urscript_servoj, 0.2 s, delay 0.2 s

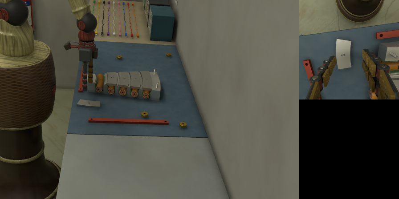R joints 21 -5 40 118 1 27 -24, 378 -130 107, 0 1 -100, -3 100 1, 59. Torso joints 279. Base. Camera 641 -1599 935, 1 86 -51, 99 4 10
servoj([0.3671, -0.0843, 0.6918, 2.0552, 0.0236, 0.4798, -0.4230])
rq_move(141)
set_torso([0.279])
set_base([0.000, 0.000, 0.0000])

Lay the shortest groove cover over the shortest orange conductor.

servoj([0.4143, 0.0043, 0.7613, 2.0153, 0.0062, 0.3618, -0.3404])
set_base([0.000, 0.000, 0.0001])
